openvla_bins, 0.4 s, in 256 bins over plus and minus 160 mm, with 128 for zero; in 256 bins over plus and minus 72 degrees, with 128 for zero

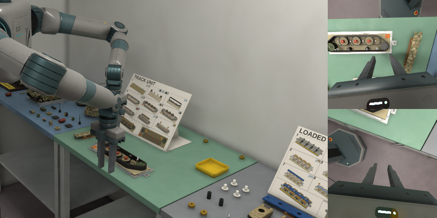R -212 213 1487, -9 93 35, 80 27 -53, 40. L -241 79 1894, -8 94 34, -77 -27 57, 52. Base. Camera 1658, 8 -93 -35

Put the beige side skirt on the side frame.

128 128 128 128 128 128 80 94 103 192 126 142 134 103 128 128 128
